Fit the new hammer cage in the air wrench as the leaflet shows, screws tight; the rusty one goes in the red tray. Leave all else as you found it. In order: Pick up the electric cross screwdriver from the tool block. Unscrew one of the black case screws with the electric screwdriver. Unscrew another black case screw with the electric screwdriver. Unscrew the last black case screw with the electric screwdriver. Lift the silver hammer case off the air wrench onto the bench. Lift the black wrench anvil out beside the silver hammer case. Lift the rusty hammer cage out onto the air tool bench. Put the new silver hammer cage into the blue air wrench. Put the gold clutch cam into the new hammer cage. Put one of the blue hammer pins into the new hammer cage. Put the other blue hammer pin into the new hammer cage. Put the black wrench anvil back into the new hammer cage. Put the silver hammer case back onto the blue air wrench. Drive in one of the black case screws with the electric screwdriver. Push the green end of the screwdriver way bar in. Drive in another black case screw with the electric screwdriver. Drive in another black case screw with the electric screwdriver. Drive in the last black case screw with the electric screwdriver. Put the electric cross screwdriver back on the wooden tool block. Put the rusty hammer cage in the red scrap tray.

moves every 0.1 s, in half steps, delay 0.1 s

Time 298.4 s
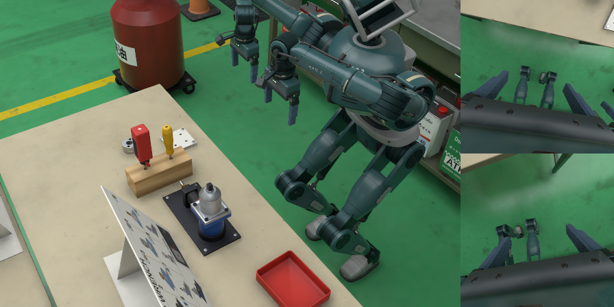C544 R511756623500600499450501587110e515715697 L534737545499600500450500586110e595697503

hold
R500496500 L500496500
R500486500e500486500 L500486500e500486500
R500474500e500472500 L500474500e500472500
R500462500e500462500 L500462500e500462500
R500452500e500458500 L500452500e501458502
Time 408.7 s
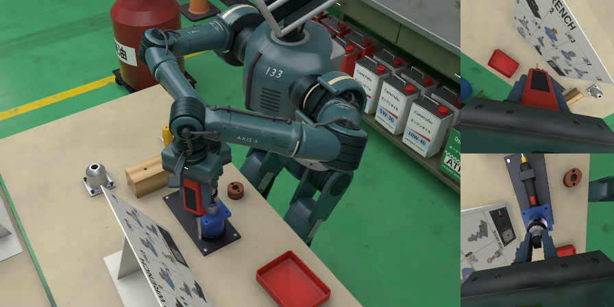C544 R484747479500600500585500552019e451685546 L480703430501600502412500548042e552670433

R502506499
R502508499
R500510500
R501510502
R501510502
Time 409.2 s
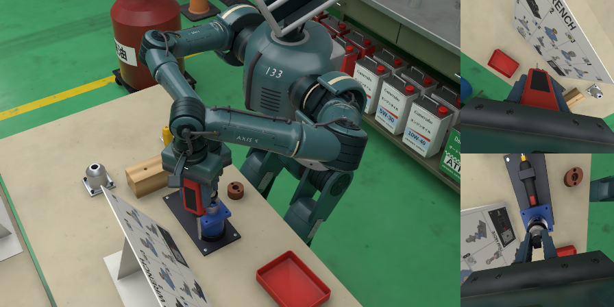C544 R484749479500600500585500552019e451686546 L480703430501600502412500548042e552670433

R500508500
R500508500
R500508500
R500506500
hold
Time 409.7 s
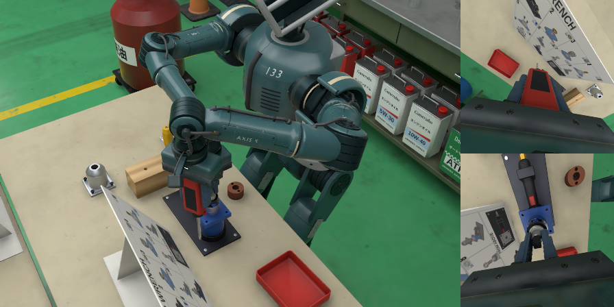C544 R484752479500600500585500552019e451687546 L480703430501600502412500548042e552670433

hold
R500498500
hold
hold
hold
R500500500500500500511
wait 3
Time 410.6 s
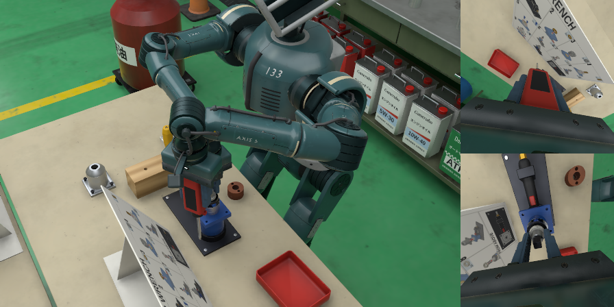C544 R484752479500600500585500552030e451687546 L480703430501600502412500548042e552670433

R499490502500500500540
R493464504500500500540
R486446508500500500540
R479448512500500500532
R462466521
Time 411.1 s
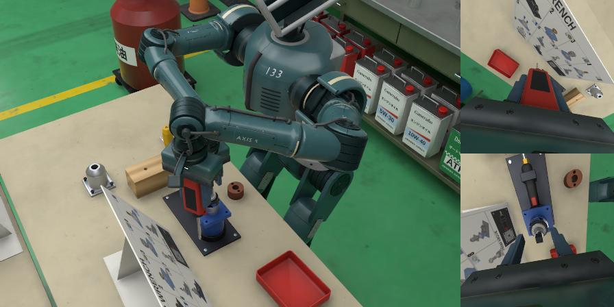C544 R483745480500600500585500552057e450684547 L480703430501600502412500548042e552670433

R440494532
R423516543
R414528548
R412532548
R412532550
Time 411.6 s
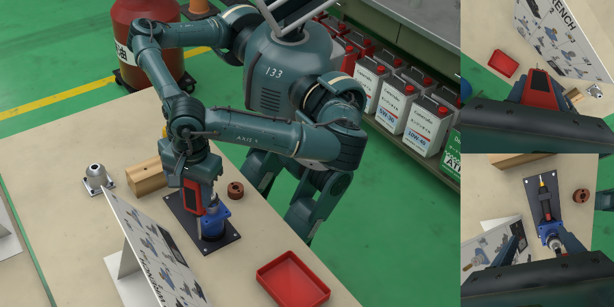C544 R466744489500600500585500552080e441684560 L480703430501600502412500548042e552670433

R412530548
R410532549
R410532549
R412532550
R410530549
